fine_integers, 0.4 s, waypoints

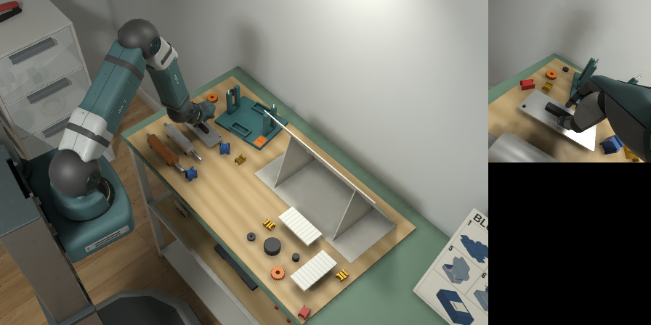R 524 281 56, -4 30 -95, 99 11 0, 13, tips 15 27 125, 15 66 125, 6 44 74. Base. Camera -35 -896 1467, 32 53 -78, 84 -55 -2
52371,28149,5648,-19316,-21615,-2907,1260,1481,2724,12450,1516,6594,12542,622,4375,7439,0,0,0

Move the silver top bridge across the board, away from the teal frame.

52351,28329,4277,-19296,-21617,-2930,1275,1457,2702,12424,1539,6610,12521,609,4372,7359,-2,0,-1
